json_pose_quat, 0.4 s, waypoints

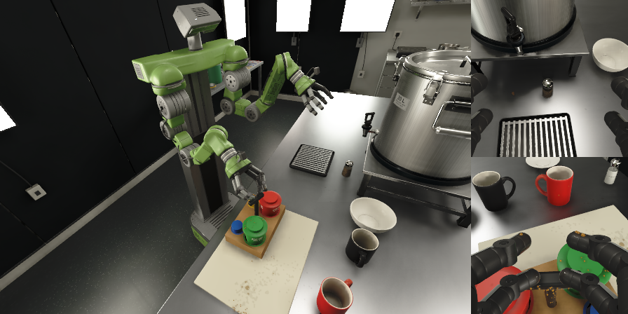R 575 -228 201, 84 -7 -53, -8 -100 1, 31, tips 18 -24 146, 18 23 146, -18 17 144, -18 -17 144. L 539 262 340, 78 11 -61, 14 -99 1, 110, tips 18 63 147, 18 -63 147, -18 -63 147, -18 63 147. Base. Camera 913 -609 751, -60 53 -60, 70 71 -8
{"right": {"position": [0.575, -0.228, 0.201], "rotation": [0.023, 0.875, -0.034, 0.483], "gripper": 0.031, "thumb": [0.018, -0.024, 0.146], "index": [0.018, 0.023, 0.146], "middle": [-0.018, 0.017, 0.144], "ring": [-0.018, -0.017, 0.144]}, "left": {"position": [0.539, 0.262, 0.340], "rotation": [0.029, -0.895, -0.066, -0.440], "gripper": 0.110, "thumb": [0.018, 0.063, 0.147], "index": [0.018, -0.063, 0.147], "middle": [-0.018, -0.063, 0.147], "ring": [-0.018, 0.063, 0.147]}, "base": [0.000, 0.000, 0.000]}

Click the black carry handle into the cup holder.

{"right": {"position": [0.575, -0.230, 0.222], "rotation": [0.022, 0.884, -0.036, 0.466], "gripper": 0.075, "thumb": [0.018, -0.048, 0.146], "index": [0.018, 0.048, 0.146], "middle": [-0.018, 0.078, 0.141], "ring": [-0.018, -0.077, 0.140]}, "left": {"position": [0.544, 0.260, 0.338], "rotation": [0.030, -0.896, -0.066, -0.439], "index": [0.018, -0.063, 0.146], "middle": [-0.018, -0.063, 0.146]}}
